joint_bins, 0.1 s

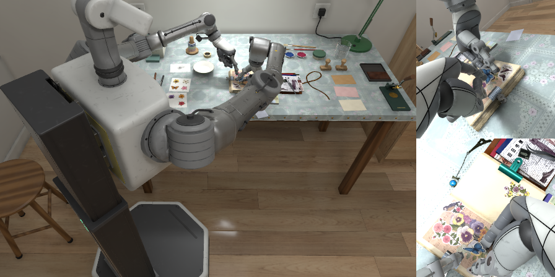R joints 76 6 -54 27 -111 71 -103, 734 129 788, -31 58 -76, 65 -45 -61, 12, tips 14 21 136, 19 51 134, 7 47 73, -11 44 65. L joints 50 41 -31 74 89 -76 -42, 722 237 807, -8 -9 -99, -35 94 -6, 0, tips 27 -85 101, 31 -119 131, 6 -44 70, -10 -41 64. Torso joints 647. Camera -190 -584 1666, 46 48 -75, 71 -70 0

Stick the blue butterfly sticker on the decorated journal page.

128 128 128 128 128 128 128 41 128 127 128 128 128 128 128 128 128 128 128 128 127 127 128 127 127 129 127 0 128 128 128 128 128 128 128 128 128 128 128 128 128
